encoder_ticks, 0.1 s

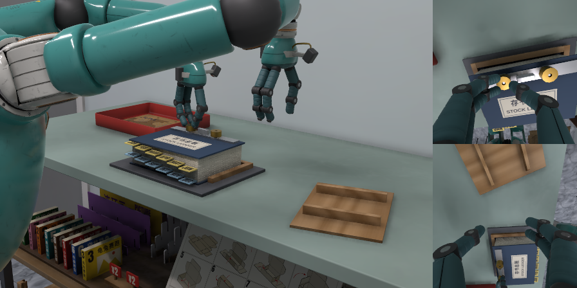R joints 115 88 -80 92 -74 95 31, 509 -371 173, 0 0 -100, -100 0 0, 69, tips 0 -43 146, 12 43 146, -12 43 147. L joints 126 18 -87 58 -73 86 -39, 534 -101 101, 0 1 -100, -23 -97 -1, 13, tips 0 15 145, 12 -15 146, -12 -14 146. Torso joints 416. Base. Camera -376 -979 406, 72 63 -28, 66 -75 1
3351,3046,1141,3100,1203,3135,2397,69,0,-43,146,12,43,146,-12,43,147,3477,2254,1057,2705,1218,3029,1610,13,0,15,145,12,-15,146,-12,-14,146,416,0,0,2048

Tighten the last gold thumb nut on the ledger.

3351,3046,1141,3099,1203,3135,2397,70,0,-44,146,12,43,146,-12,43,147,3462,2255,1080,2713,1191,3039,1284,0,0,12,144,12,-11,145,-12,-13,146,416,0,0,2048
